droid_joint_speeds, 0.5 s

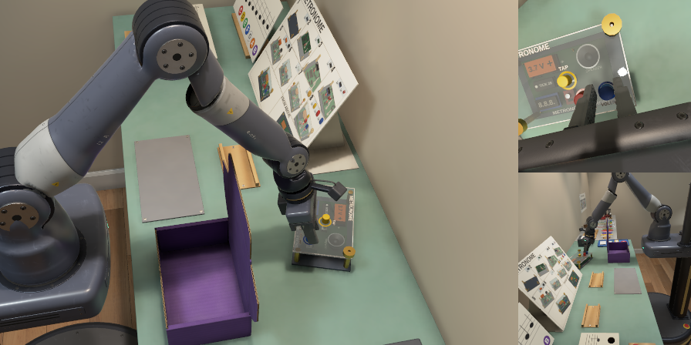R joints -5 53 88 -18 23 38, 587 16 74, 30 -10 -95, -31 -95 0, 26. Torso joints 566. Base. Camera 290 -728 1054, 16 68 -71, 98 -21 3

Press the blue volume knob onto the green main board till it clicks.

[-0.10, -0.32, -0.06, 0.14, 0.37, -0.07, 0.46, 0.000, 0.000, 0.000, 0.000]
